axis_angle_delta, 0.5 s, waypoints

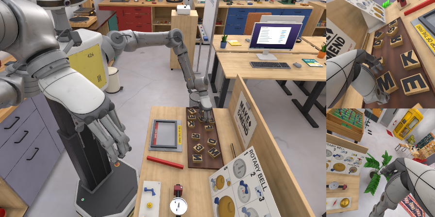R 597 -313 1484, 0 0 -100, 100 0 0, 104, tips 9 -10 133, 25 112 135, 7 113 135, -11 113 131. L 544 516 905, 0 0 -100, -77 64 0, 63, tips 12 -11 134, 26 -90 135, 6 -90 135, -11 -43 71. Base. Camera 852 -476 1776, -42 66 -62, 84 54 0

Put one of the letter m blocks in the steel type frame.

right position: -0.1 0.1 0.0; rotation: 0.96 0.23 0.13 0.1
left position: 0.0 0.0 -1.4; rotation: 0.68 -0.64 0.37 0.2; gripper: 4.7; thumb: 0.2 -0.8 0.0; index: 0.0 1.0 0.0; middle: 0.1 1.0 0.0; ring: 0.0 0.0 -0.1
base: 0.0 0.0 0.0
